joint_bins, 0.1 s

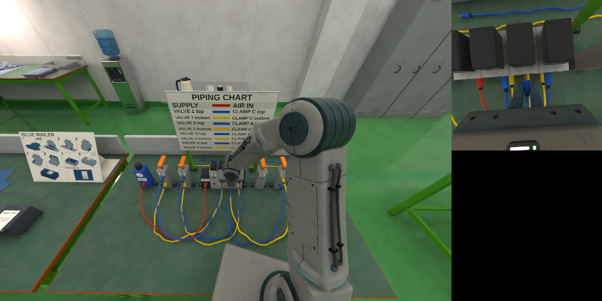R joints -20 29 22 125 -62 20 80, 448 273 114, 31 9 -95, 26 -97 0, 13. Torso joints 597. Base. Camera 3 173 764, 70 20 -69, 27 -96 0

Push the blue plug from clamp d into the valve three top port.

130 129 129 126 130 129 125 1 128 128 128 128
